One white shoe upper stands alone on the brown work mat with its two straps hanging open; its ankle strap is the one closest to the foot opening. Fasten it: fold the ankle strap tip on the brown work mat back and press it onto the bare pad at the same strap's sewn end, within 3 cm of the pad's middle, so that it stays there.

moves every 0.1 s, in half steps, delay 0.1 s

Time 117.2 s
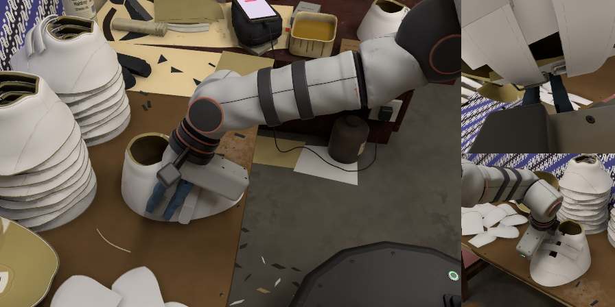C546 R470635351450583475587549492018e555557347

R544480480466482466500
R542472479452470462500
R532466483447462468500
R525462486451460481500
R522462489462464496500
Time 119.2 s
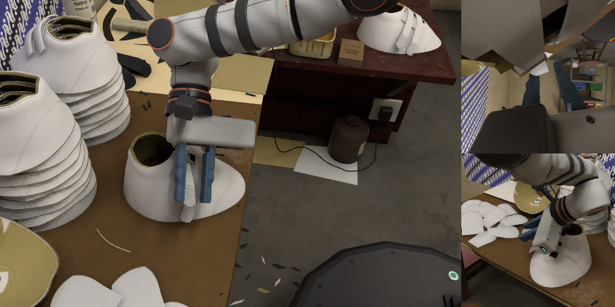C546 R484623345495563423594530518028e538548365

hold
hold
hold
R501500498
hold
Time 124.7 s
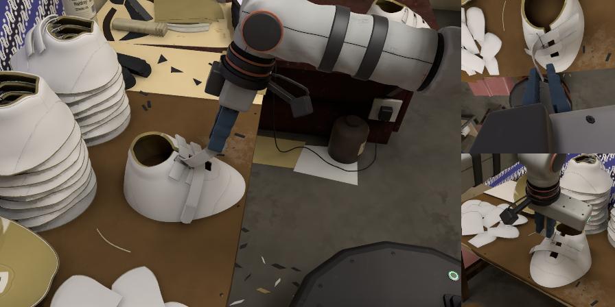C546 R495612363469594487505515599016e574559343

hold
hold
hold
hold
hold
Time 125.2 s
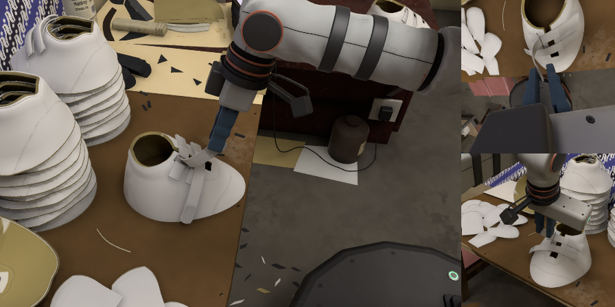C546 R495612363469594487505515599016e574559343

R495502513509502514519
R491504529516506526540
R490506537517506529540
R484508539516506526540
R480514539515506519525
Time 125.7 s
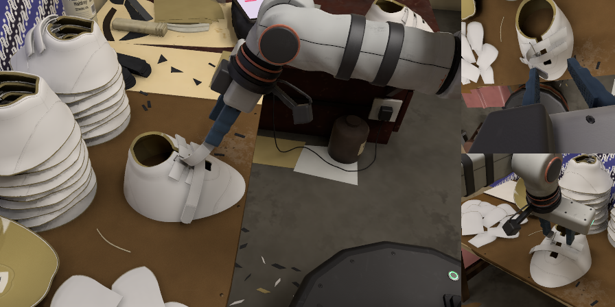C546 R493613368455589496506507600057e580559343

R476518533511506513517
R475522526
R476524519
R479524514
R482524509
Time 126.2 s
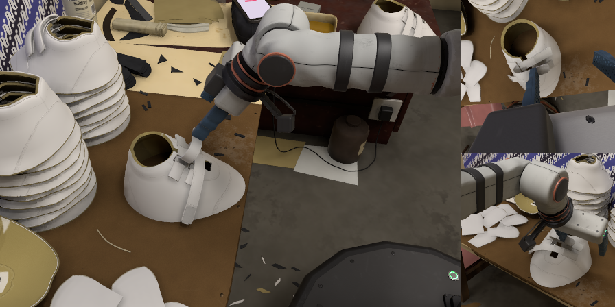C546 R488618376446584504509501600089e578560349

R484520505
R487516502
R492512503
R493508501
hold
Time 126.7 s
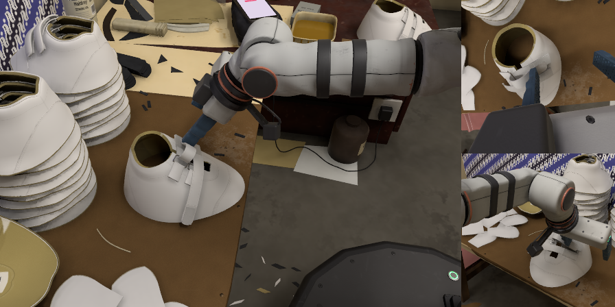C546 R483624378446584505509500600089e573560351

hold
hold
hold
hold
hold
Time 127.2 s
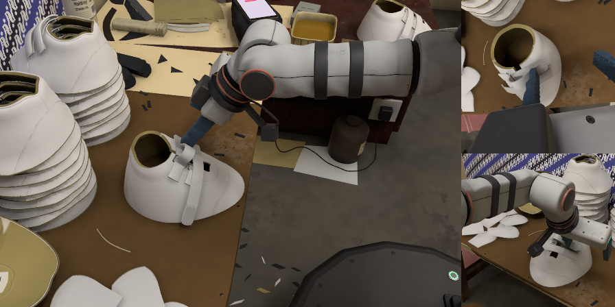C546 R483624378446584505509500600089e573560351

hold
hold
hold
R494508499501500498500
R488516501500500496500
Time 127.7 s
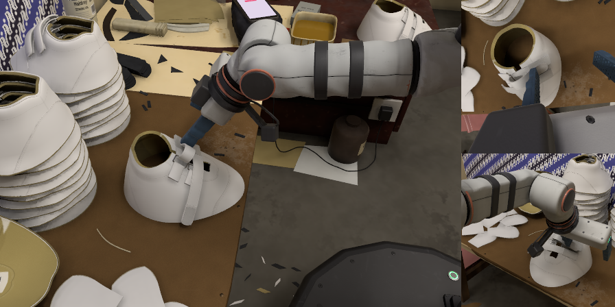C546 R483624378446584505509500600089e573560351

R488518501499500493500
R494516499500500491500
R495514497500500491500
R495512497499500493500
R498508499500502496500
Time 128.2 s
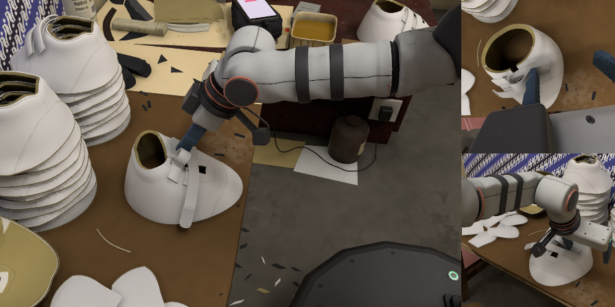C546 R480629378452587504509500600089e566560352

hold
R500500500
hold
hold
hold
